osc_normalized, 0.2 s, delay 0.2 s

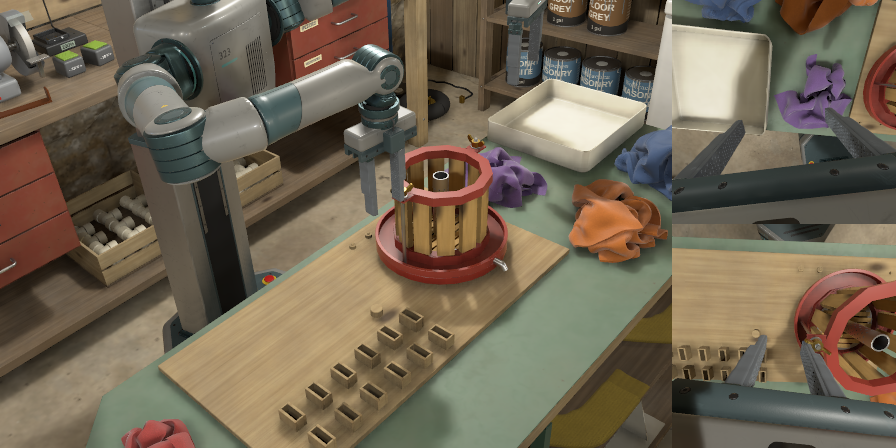R 595 -215 214, 0 0 -100, 35 94 1, 54. L 666 339 257, 0 0 -100, 0 -100 0, 128. Base. Camera 1143 -1193 967, -46 68 -58, 86 51 -9

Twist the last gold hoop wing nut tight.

[0.088, 0.109, 0.002, 0.000, 0.000, 0.000, 0.16, 0.000, 0.002, 0.000, 0.000, 0.000, 0.000, -1.00, 0.000, 0.000, 0.000]
